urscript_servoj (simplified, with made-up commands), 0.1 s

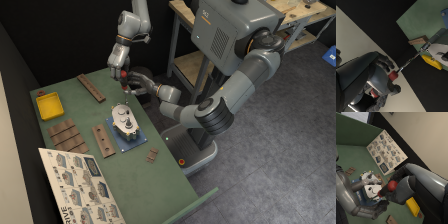R joints 50 83 -64 140 50 -49 51, 476 -122 1149, -2 4 -100, 85 53 1, 23, tips 17 26 123, 25 67 125, 6 64 125, -13 42 57. L joints 74 35 -120 103 -62 -55 47, 468 -111 1084, 95 -31 0, 31 94 15, 53, tips 17 -12 124, 27 -81 124, 6 -81 124, -16 -82 121. Torso joints 845. Base. Camera 682 495 1807, -36 -45 -82, -86 50 10
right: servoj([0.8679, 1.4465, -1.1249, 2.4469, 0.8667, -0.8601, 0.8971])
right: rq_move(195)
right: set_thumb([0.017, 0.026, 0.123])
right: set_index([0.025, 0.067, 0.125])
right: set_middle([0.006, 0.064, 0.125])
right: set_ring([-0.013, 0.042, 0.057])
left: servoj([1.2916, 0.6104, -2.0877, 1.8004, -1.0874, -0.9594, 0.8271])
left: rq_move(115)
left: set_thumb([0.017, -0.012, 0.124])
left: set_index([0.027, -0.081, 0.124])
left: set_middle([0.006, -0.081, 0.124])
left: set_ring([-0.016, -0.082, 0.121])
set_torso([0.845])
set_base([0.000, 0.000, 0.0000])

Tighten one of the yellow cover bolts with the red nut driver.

right: servoj([0.8819, 1.4126, -1.1349, 2.4593, 0.8255, -0.9247, 0.9212])
right: rq_move(246)
right: set_thumb([0.018, 0.042, 0.120])
right: set_index([0.024, 0.058, 0.123])
right: set_middle([0.006, 0.056, 0.122])
right: set_ring([-0.013, 0.041, 0.058])
left: rq_move(116)
left: set_thumb([0.017, -0.012, 0.123])
left: set_ring([-0.016, -0.081, 0.121])
set_base([0.000, 0.000, 0.0001])
